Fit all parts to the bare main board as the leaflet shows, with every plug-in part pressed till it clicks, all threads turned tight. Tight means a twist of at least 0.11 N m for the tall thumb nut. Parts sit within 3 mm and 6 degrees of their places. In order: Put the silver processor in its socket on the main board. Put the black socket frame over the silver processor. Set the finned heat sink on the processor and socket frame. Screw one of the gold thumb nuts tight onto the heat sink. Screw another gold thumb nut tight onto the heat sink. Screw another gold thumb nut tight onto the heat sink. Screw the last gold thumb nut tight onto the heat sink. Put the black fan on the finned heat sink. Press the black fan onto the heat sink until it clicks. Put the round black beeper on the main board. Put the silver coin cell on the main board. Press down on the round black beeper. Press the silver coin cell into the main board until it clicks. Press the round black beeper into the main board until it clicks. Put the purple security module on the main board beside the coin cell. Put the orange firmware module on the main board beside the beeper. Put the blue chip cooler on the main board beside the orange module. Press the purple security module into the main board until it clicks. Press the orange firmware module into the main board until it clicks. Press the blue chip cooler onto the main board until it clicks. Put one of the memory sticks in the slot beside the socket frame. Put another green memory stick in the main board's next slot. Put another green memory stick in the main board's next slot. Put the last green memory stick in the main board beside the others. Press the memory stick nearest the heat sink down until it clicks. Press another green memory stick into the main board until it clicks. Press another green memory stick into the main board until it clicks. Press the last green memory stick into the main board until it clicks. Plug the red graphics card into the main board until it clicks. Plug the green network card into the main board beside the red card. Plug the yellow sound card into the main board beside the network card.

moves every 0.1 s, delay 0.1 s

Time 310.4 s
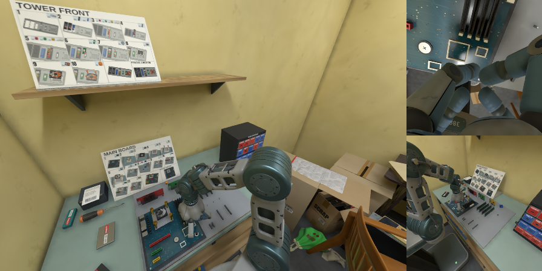C530 R488666339500600500600500500002t500500658i521500624m500521625r479500624e538559309

hold
Rt500496502i503500505m500502504r497500505
Rt500473509i524500524m500515521r476500524
Rt500439509i565500531m500543534r435500531
Rt500422500i586500517m500560529r414500517
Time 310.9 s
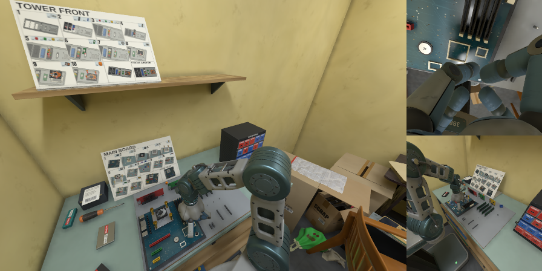C530 R488666339500600500600500500023t500485663i531500638m500527636r469500638e538559309

Rt500433492i581500495m500555516r421500496
Rt500460490i549500485m500535503
Ri522500487m500521498r478500487
Ri510500492m500510498r490500492
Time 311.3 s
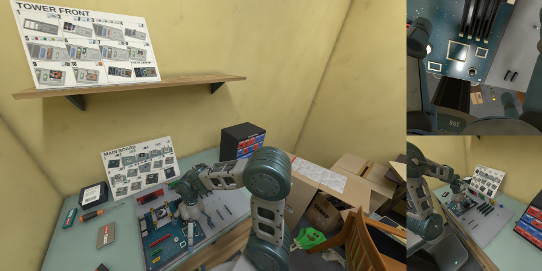C530 R488666339500600500600500500158t500409659i617500644m500586659r384500645e538559309

Ri506500495r493500494
Rt500509500i484500511m500496500r493500494
Rt500529506i482500513m500474507
Rt500547506i478500515m500474507
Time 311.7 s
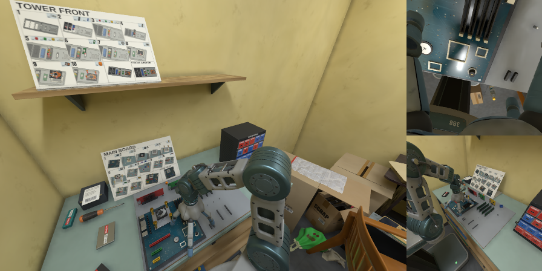C530 R488666339500600500600500500160t500412659i617500644m500591658r375500637e538559309

Rt500547501i476500512m500474505
Rt500543494i475500511m500473502
Ri474500509m500473500
Rt500514496i474500507m500474499
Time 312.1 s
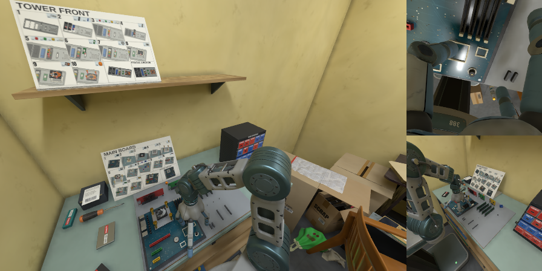C530 R488666339500600500600500500072t500467660i589500660m500558665r373500636e538559309

Ri474500505m500478497
Ri473500503m500484496
Ri473500501m500488496
Ri473500499m500491496
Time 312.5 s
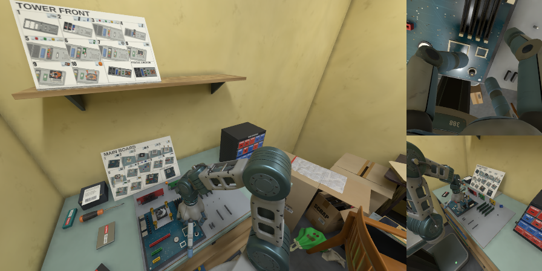C530 R488666339500600500600500500040t500476657i563500666m500535663r373500636e538559309

Ri474500497m500493496
Ri474500495
R498494501i475500493
R496484503500499500500i476500491
